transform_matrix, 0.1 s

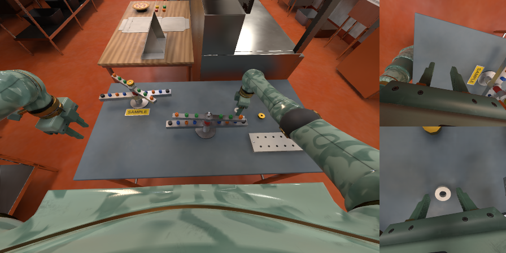R 567 -293 20, 0 0 -100, -97 26 0, 65. L 351 396 187, 0 -2 -100, 100 1 0, 39. Base. Camera 102 -2 616, 51 -1 -86, -3 -100 0
right matrix: -0.260 -0.966 -0.001 0.567 -0.966 0.260 -0.005 -0.293 0.005 0.000 -1.000 0.020; gripper: 0.065
left matrix: -0.011 1.000 -0.001 0.351 1.000 0.011 -0.023 0.396 -0.023 -0.001 -1.000 0.187; gripper: 0.039
base: 0.000 0.000 0.000

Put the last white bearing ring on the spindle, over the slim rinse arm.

right matrix: -0.260 -0.966 0.001 0.566 -0.966 0.260 -0.006 -0.293 0.006 -0.002 -1.000 0.013
left matrix: -0.011 1.000 -0.001 0.350 1.000 0.011 -0.023 0.396 -0.023 -0.001 -1.000 0.187
